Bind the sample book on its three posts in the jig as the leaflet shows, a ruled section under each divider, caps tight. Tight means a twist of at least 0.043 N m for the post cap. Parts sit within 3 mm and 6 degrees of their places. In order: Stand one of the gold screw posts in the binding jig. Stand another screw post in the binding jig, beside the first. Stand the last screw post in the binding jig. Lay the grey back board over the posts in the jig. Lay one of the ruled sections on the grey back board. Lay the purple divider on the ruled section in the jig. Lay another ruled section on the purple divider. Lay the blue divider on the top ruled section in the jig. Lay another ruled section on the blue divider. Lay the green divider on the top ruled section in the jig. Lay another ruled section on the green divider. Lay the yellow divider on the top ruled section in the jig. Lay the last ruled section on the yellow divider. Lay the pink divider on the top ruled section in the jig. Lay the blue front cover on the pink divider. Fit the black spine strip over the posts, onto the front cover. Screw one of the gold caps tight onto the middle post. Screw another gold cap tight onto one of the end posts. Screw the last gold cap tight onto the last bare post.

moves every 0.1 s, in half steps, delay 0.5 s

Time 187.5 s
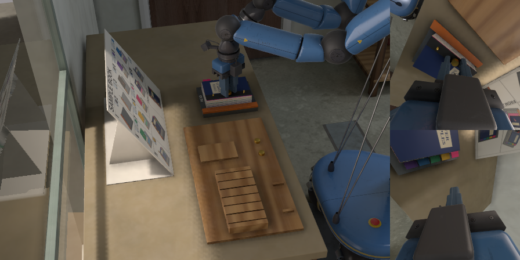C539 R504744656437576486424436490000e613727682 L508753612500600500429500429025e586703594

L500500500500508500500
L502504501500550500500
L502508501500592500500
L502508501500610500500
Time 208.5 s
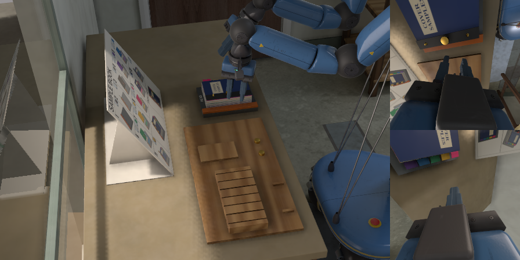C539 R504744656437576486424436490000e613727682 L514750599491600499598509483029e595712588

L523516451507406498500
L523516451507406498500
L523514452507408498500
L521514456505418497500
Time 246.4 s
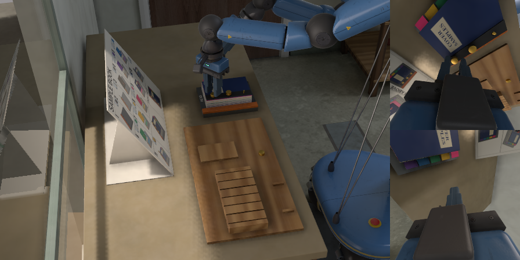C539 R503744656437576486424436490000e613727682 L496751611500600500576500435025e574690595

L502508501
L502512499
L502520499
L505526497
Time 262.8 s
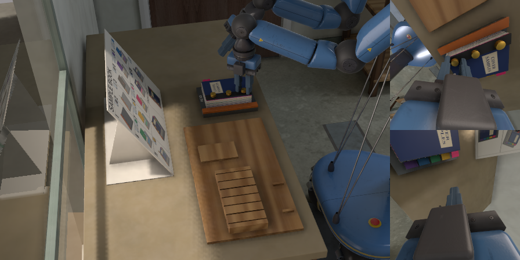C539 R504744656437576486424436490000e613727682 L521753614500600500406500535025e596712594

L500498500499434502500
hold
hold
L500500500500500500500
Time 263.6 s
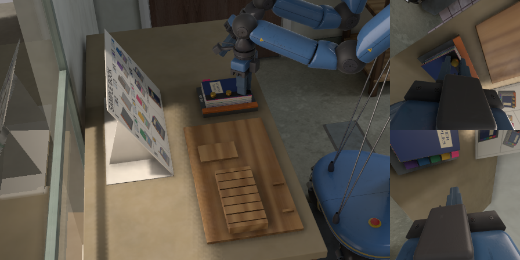C539 R504744656437576486424436490000e613727682 L521753614500600500450500414017e596712594

L502508501501610498500
L502508501501616498500
L502508501501616498500
L502508501501616498500
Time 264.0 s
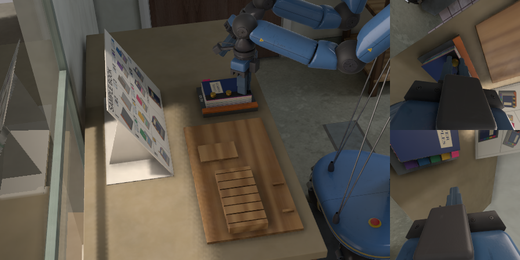C539 R504744656437576486424436490000e613727682 L521753614500600500448500415016e596712594

L502508501501618498500
L502508501501618498500
L502508501501616498500
L502508501501616498500
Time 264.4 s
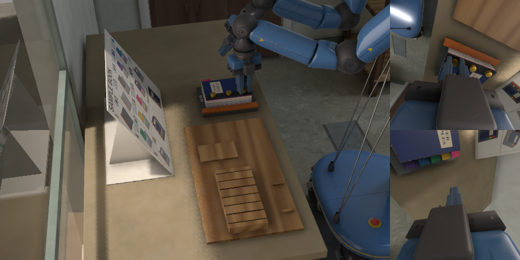C539 R504744656437576486424436490000e613727682 L521753614500600500403500476016e596712594

L502508501501616498500
L502508501501618498500
L502508499501618498500
L502508499501616498500
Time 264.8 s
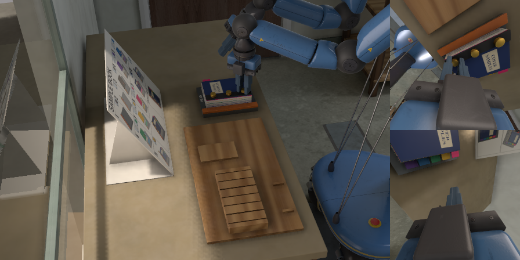C539 R504744656437576486424436490000e613727682 L521753614500600500420500560016e596712594

L502508499501616498500
L502508499500616500500
L502508499500616500500
L502508501498616499500
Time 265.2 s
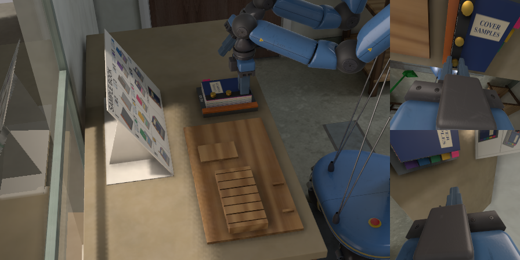C539 R504744656437576486424436490000e613727682 L521753614500600500496500600016e596712594

L502508501499616498500
L502506499499616498500
L502506499501616498500
L502506499500616500500
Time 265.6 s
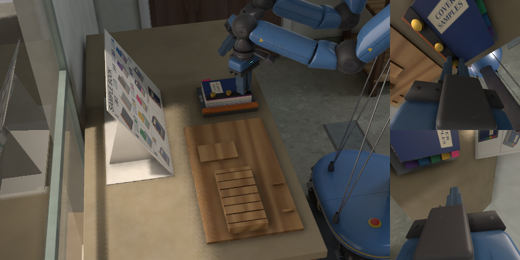C539 R504744657437576486424436490000e613727682 L521753614500600500575500566016e596712594

L502506499500616500500
L502506499500618500500
L501506498501618498500
L500504500501608498510
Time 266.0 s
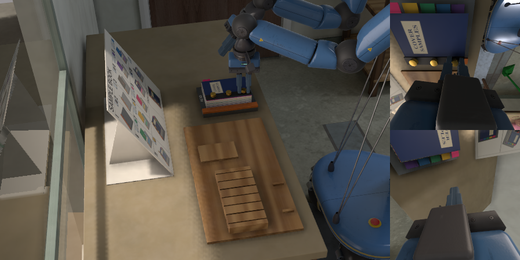C539 R504744656437576486424436490000e613727682 L521753614500600500599500484016e596712594

L500504500500566500508
L502504501500524500500
hold
hold
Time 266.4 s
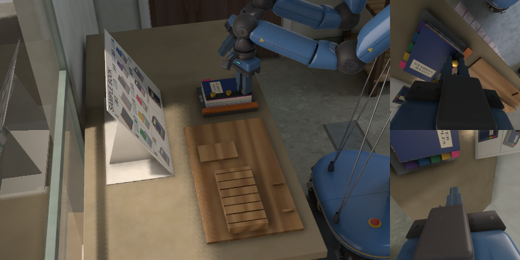C539 R504744656437576486424436490000e613727682 L521754614500600500550500413016e596712594

hold
hold
hold
L500496500500450500500
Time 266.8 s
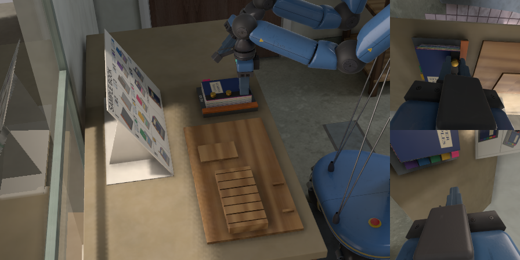C539 R504744656437576486424436490000e613727682 L521754614500600500500500400025e596712594

L498494499499402502500
L498496499499386502500
L500498500500384500500
L502500501500384500500
L501500498500386500500
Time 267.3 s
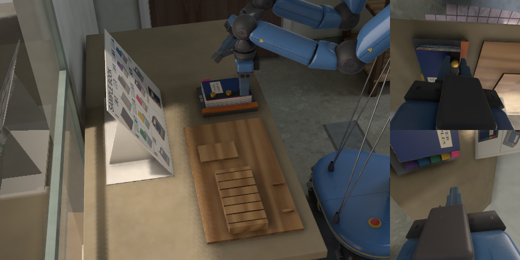C539 R504744656437576486424436490000e613727682 L521754614500600500505500400024e596712594

L501500498500386500500
L500498500500384500500
L502500501500384500500
L500500500500386500500
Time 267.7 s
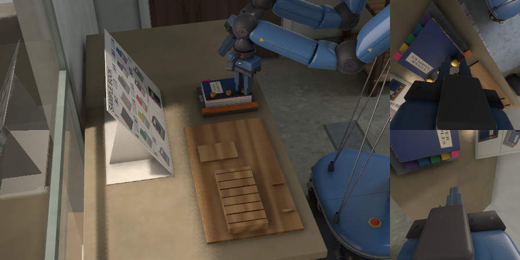C539 R504744656437576486424436490000e613727682 L521753614500600500580500440024e596712594

L500500500500386500500
L500498500500384500500
L500500500500384500500
L500500500500386500500
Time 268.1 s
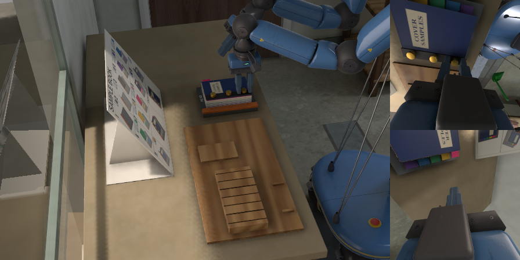C539 R504744656437576486424436490000e613727682 L521753614500600500597500524024e596712594

L502500501500386500500
L502498501500384500500
L500498500500386500500
L500500500499386502500
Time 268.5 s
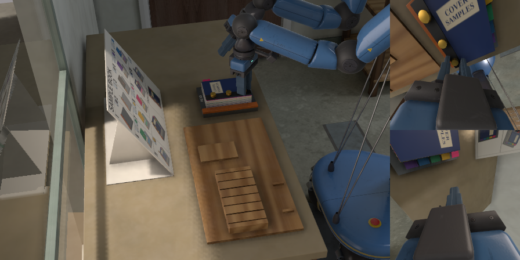C539 R504744656437576486424436490000e613727682 L521753614500600499543500590024e596712594

L500500500499384502500
L500500500500384500500
L500500500502384501500
L500500500500386500500
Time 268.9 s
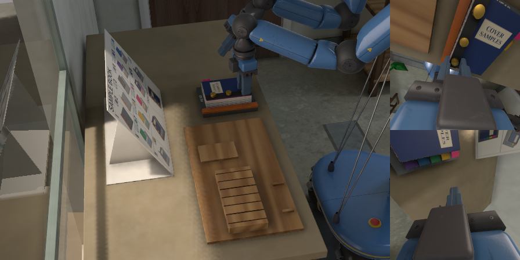C539 R504744656437576486424436490000e613727682 L521753614500600499457501590024e596712594

L500498500500386500500
L500498500499384502500
L502500501499384502500
L502500501500394500475
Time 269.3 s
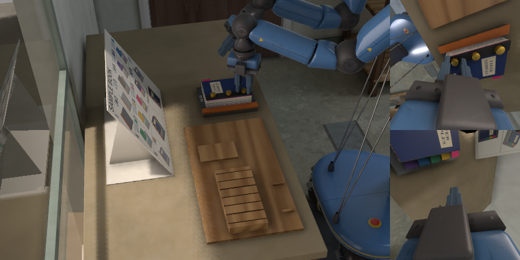C539 R504744656437576486424436490000e613727682 L521753614500600500403501524024e596712594

L500500500500434500500
hold
hold
L502498501500500500500
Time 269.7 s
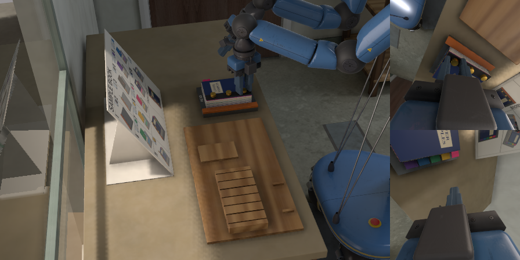C539 R504744656437576486424436490000e613727682 L521753614500600500420500440024e596712594

hold
L500500500500508500500
L500504500500550500500
L502506499500592500500
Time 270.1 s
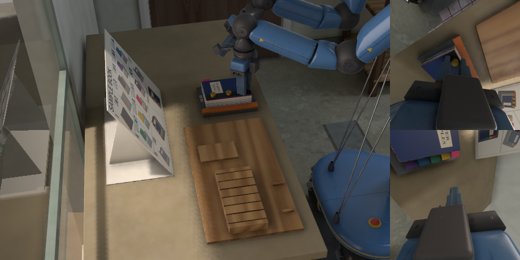C539 R504744656437576486424436490000e613727682 L521753614500600500450500414017e596712594

L502506499500612500500
L501506498501616498500
L501506498499616498500
L502506501501616498500
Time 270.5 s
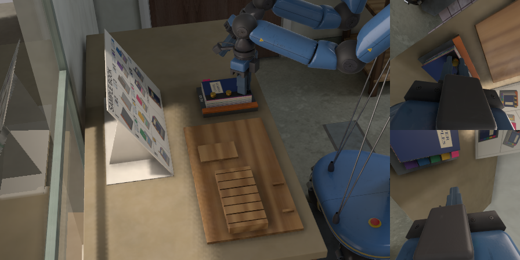C539 R504744656437576486424436490000e613727682 L521753614500600500443500418016e596712594

L502506501500616500500
L502506499500616500500
L502506499499616498500
L501506498499616498500
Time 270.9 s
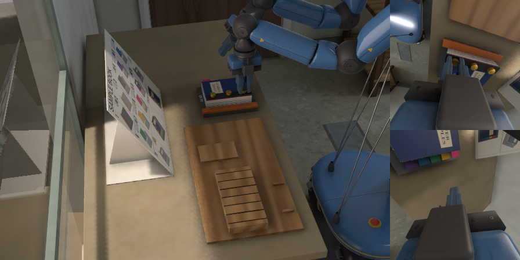C539 R504744656437576486424436490000e613727682 L521753614500600500401500488016e596712594

L501506498501614498500
L502506499500616500500
L502506499498616499500
L502506501498616499500
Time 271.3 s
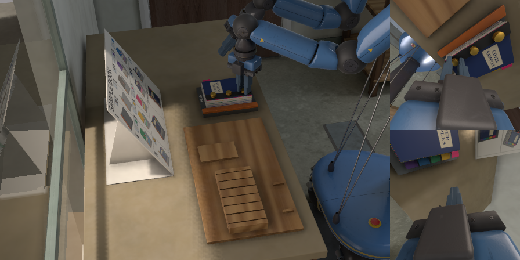C539 R504744656437576486424436490000e613727682 L521754614499600500428499569016e596712594

L500506500499616498500
L501506498501616498500
L501506498500618500500
L502506499500616500500
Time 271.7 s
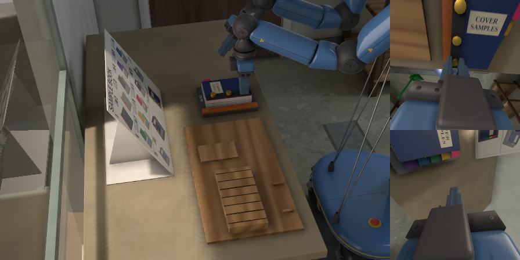C539 R504744656437576486424436490000e613727682 L521754614499600500507500600016e596712594

L502506499498616499500
L500506500498616499500
L500506500500616500500
L501506498501616498500
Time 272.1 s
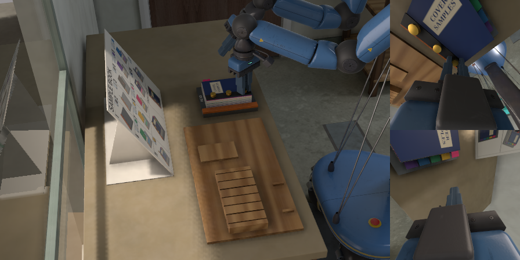C539 R504744656437576486424436490000e613727682 L521754614500600500582500557016e596712594

L501506498500616500500
L502506499500616500500
L502504501500616500500
L500504500500608500510
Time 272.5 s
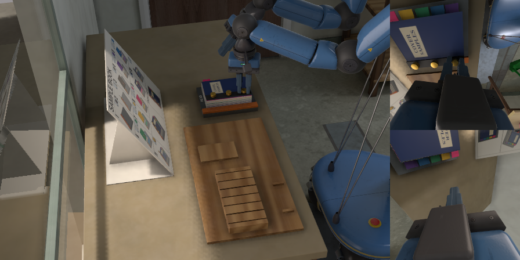C539 R504744656437576486424436490000e613727682 L521754614500600500596500473016e596712594

L500502500500568500509
hold
L500504500500504500500
L500502500
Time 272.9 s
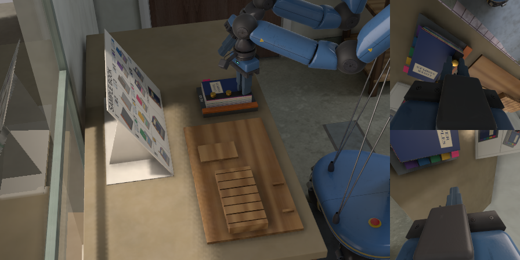C539 R504744656437576486424436490000e613727682 L521754614500600500540500408016e596712594

hold
hold
hold
L500496500500450500500
